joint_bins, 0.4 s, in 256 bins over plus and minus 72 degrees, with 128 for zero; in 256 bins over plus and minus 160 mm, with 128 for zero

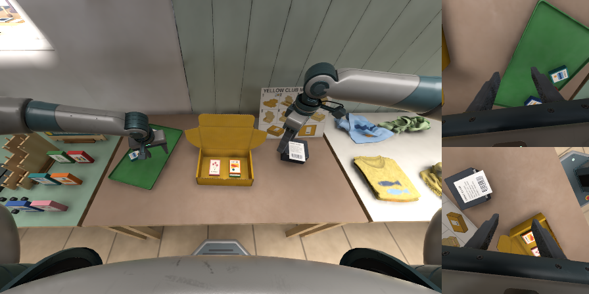R joints 91 52 -93 122 89 -87 22, 509 -254 1071, 0 0 -100, -75 67 0, 72. L joints 91 51 -119 120 58 -68 97, 554 300 940, 25 10 -96, -30 95 2, 68. Torso joints 832. Base. Head 0 53. Camera 130 0 1548, 60 0 -80, 0 -100 0

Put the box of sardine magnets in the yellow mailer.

129 128 129 128 129 127 128 144 125 121 133 95 134 127 143 136 123 128 128 128 128 128
